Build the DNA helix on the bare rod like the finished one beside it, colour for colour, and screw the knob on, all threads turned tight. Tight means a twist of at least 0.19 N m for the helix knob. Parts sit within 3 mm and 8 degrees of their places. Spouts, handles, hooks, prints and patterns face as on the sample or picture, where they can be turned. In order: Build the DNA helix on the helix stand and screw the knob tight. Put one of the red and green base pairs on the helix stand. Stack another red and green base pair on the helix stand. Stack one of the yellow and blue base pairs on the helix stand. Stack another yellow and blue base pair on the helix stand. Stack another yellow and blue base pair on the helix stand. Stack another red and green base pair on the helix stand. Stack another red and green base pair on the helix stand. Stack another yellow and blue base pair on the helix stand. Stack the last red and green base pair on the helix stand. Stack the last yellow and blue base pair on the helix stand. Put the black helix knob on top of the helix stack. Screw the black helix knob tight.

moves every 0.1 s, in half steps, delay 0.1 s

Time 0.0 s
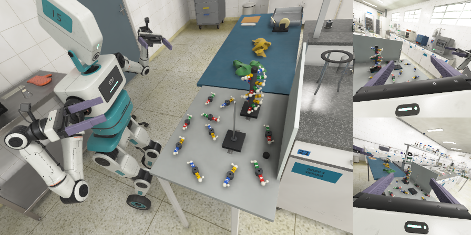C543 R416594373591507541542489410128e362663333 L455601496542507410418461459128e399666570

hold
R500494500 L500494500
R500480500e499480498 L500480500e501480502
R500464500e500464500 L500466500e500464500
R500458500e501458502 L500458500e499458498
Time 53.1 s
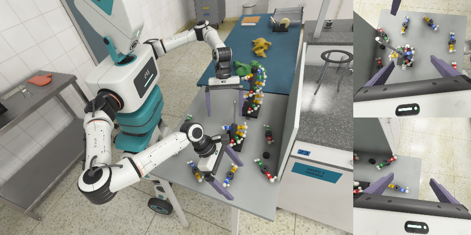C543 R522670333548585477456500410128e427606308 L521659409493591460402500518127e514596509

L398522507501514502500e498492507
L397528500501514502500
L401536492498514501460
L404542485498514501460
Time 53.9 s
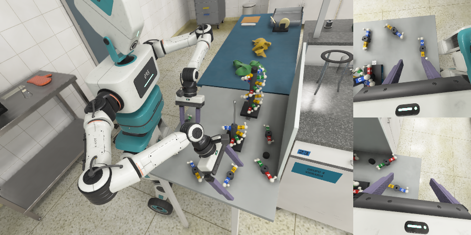C543 R521670333548585477456500410128e427606308 L479675405485592463408500538053e516599501

L432544476498510501500
L452530483500508500500e497514457
L471518492e498506474
Re500496500 L489506496500502500500e499502488
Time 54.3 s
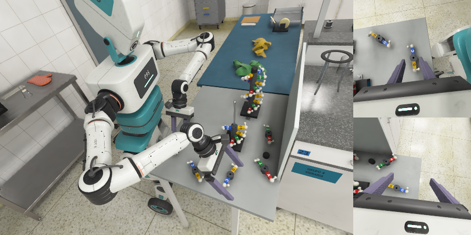C543 R521670333548585476456500410128e427607308 L466683401482592464410500545048e515604489

Le501500502
hold
hold
L498518494
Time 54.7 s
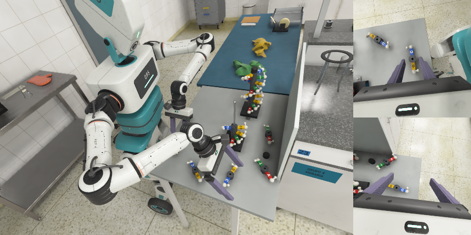C543 R521670333548585477456500410128e427607308 L465683401482591464411500545048e515604487

L494540489
L493546488
L494538489
L495524494
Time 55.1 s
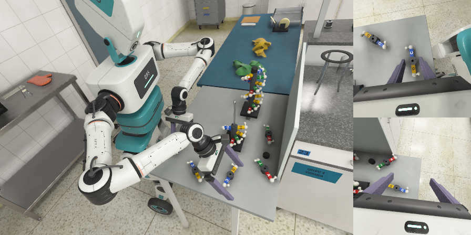C543 R521670333548585477456500410128e427607308 L464691398482592464411500545048e515609485

hold
hold
L500498500500500500472
hold
L500500500
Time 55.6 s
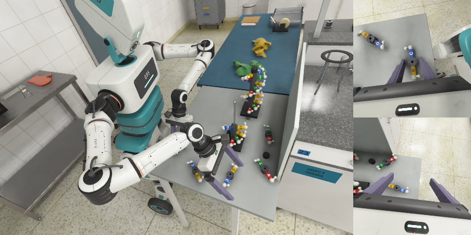C543 R521670333548585477456500410128e427607308 L463693398482591464411500545048e515611483

hold
hold
hold
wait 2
L500478500
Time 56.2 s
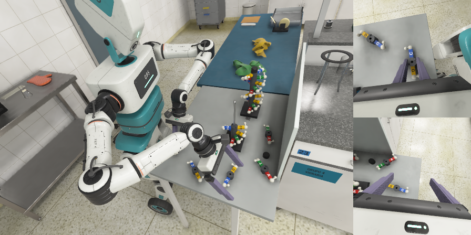C543 R521670333548585477456500410128e427607308 L463693398482591464411500545028e515611483

L503454500500498500500e503466508
L516438501500486500500e502454513
L528434501500472500500
L534442502500466500500
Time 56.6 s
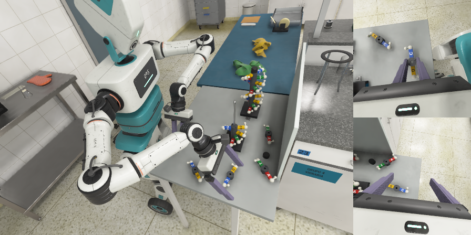C543 R521670333548585477456500410128e427606308 L466683398485591462407500538028e515605485

L537456502500462500500
L537464502500462500500
L538464501500462500500
L540464503500462500500
